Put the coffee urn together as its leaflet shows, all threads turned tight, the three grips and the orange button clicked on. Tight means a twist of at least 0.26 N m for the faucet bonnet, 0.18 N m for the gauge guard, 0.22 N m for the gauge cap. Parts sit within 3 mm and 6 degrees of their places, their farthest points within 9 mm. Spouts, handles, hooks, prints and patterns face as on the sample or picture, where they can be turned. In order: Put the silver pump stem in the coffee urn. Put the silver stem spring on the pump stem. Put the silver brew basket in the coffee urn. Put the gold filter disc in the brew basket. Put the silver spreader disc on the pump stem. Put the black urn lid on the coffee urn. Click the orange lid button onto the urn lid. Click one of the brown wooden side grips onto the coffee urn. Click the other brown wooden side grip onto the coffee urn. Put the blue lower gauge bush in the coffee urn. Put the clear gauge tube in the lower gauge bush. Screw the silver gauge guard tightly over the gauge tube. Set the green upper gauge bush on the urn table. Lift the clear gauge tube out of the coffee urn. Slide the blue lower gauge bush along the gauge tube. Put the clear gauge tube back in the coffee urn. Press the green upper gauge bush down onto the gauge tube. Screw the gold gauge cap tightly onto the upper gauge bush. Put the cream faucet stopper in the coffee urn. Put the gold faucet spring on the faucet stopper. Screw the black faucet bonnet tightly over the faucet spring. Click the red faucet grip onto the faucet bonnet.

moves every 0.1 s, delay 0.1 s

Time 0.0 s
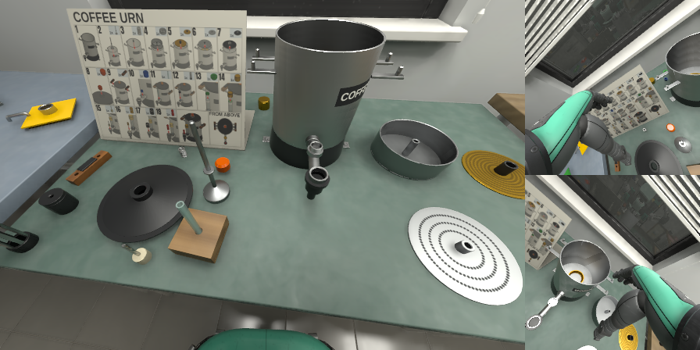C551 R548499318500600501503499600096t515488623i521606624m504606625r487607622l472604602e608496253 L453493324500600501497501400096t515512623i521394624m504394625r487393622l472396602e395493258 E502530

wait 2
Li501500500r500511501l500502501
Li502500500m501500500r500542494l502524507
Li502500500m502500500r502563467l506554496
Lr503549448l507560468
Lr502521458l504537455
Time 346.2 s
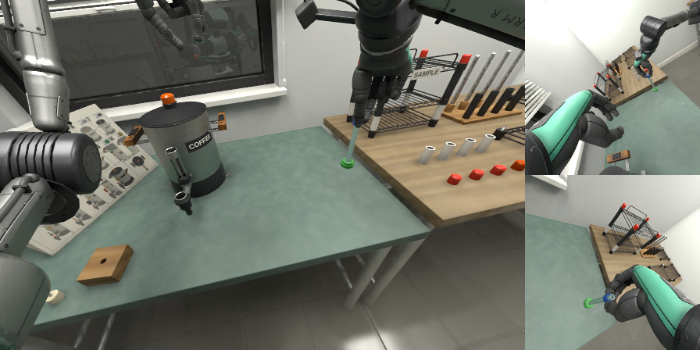C539 R544540341500600500555500583008t514534624i524559625m506556625r490543556l478542551e587523263 L465502354524597510410526466022t527467625i524429627m507431627r490461568l479461560e419534305 E520524

Lt531447461i501439473m498426478r493416541l487454543
Lt504449458i500467479r493401506l478425522
Lt489466473i499488490r497436485l483431493
Lt496489488i500497497l492465483
Lt497500502i500503503m499510508r501500500l502491493
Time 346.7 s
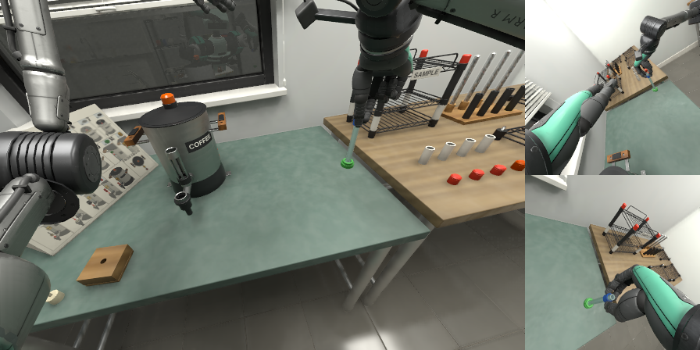C539 R544540341500600500555500583008t514534624i524559625m506556625r490543556l478542551e587523263 L465502354524597510410526466027t561399575i526360602m505352608r483362604l458386593e419534306 E520524

Lt495509512i502510508m499556520r502533516l503507506
Lt485515517i502521516m500598494r505583505l510547515
Lt476518515i502525516m501589451r506594461l516577489
Lt478514508m505545439r505559438l516565458
Lt487508504m502508465l513529455
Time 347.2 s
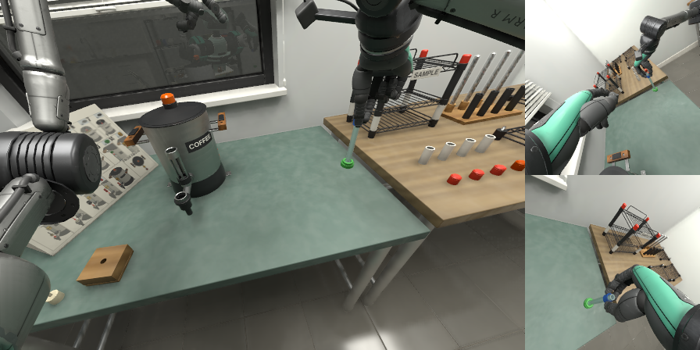C539 R544540341500600500555500583008t514534624i524559625m506556625r490543556l478542551e587523263 L465502354524597510410526466000t541416594i529385619m506459587r489459589l470451593e419534306 E520524

Lt496502500m499501492
Lt499502501m499500496r500499496l500500494
R500500499 L501501499t500501500l500500498
R500503498 L506505499500502499500t500501500m500499497l500500498e497504499
R501507497 L512511498500505498500t499501499e492507497
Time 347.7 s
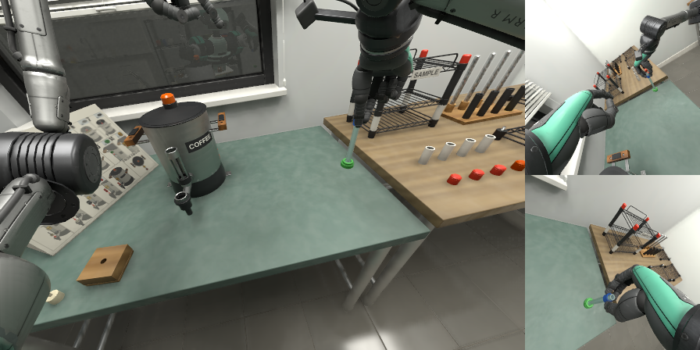C539 R544540341500600500555500583008t514534624i524559625m506556625r490543556l478542551e587523263 L465502354524597510410526466000t533421595i529390621m505460564r490462559l478464557e419534306 E520524

R502513496499500500500 L520519497500508497500t500500499e490511496
R503516496 L526525496500510496500l500499499e494516497
R503517495499500500500 L529528496500512496500
R503517495499500500500 L530528496499512496500
R502518494498500501500 L530528496499512496500l500499499
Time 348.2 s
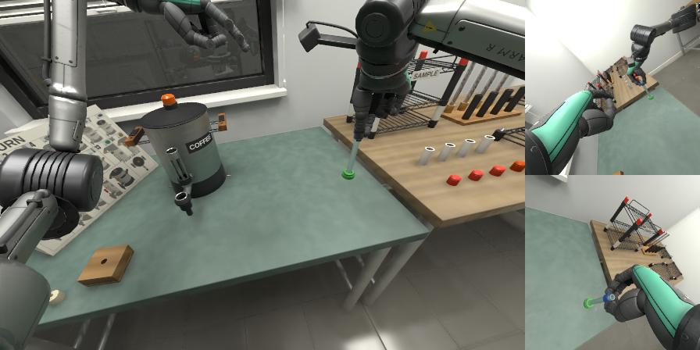C539 R546548339500600499556501583008t514534624i524559625m506556625r490543556l478542551e590527262 L477514353530595505407531481000t533422594i529390621m505460564r490462559l478463555e417541304 E520524

R502518494 L529528496500511496500
R502518494 L529528496500511496500
R502516495499500500500 L529527496500511496500
R503517495 L529527496499512495500
R503517495498500500500 L529528496500512495500
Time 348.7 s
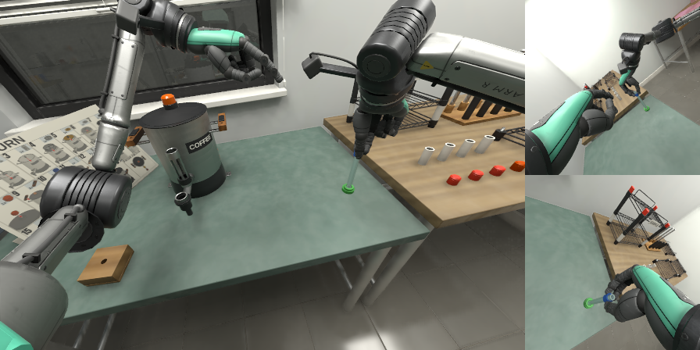C539 R547557336499600497556503583008t514534624i524559625m506556625r490543556l478542551e593531261 L492528351537593498407537499000t533422594i529390621m505460564r490462559l478462554e423551305 E520524

R503518494 L530529497500511496500
R502517494 L530528496500511496500
R503517494499500500500 L529528496499512496500
R502517495 L529527496500512496500
R502518495 L529528496500511496500
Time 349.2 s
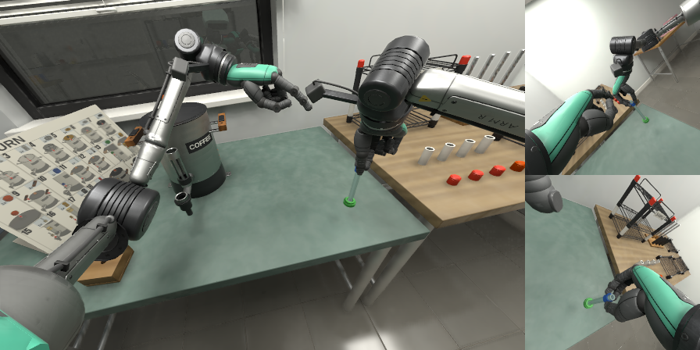C539 R548566334499600495556505583008t514534624i524559625m506556625r490543556l478542551e596535259 L507542349542590489412544518000t533422594i529390621m505460564r490462559l478462554e432559305 E520524

R502517495499500500500 L530528496500511496500
R502517496 L530528496500511496500
R501517497 L528528496500511496500
R501515499 L523531495499508494500
R500510500 L517534495497505492500
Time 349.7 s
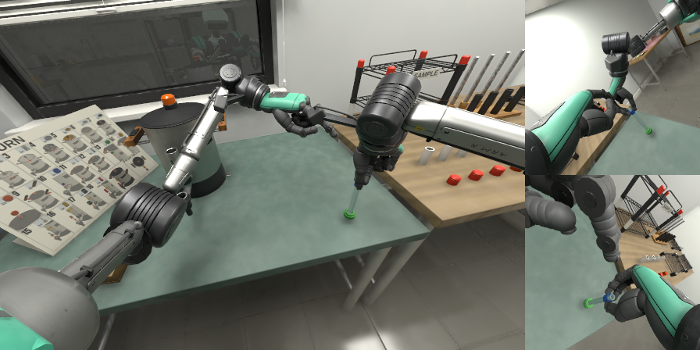C539 R549575332499600494555506583008t514534624i524559625m506556625r490543556l478542551e598539257 L522556347546587480420550534000t533422594i529390621m505460564r490462559l478462554e443563305 E520524

R499505500 L512538495496501491500e502523490
L510540496496500491500e500524488
L509541495496500490500e501524487
L509538495496500491500
L510529495497500494500
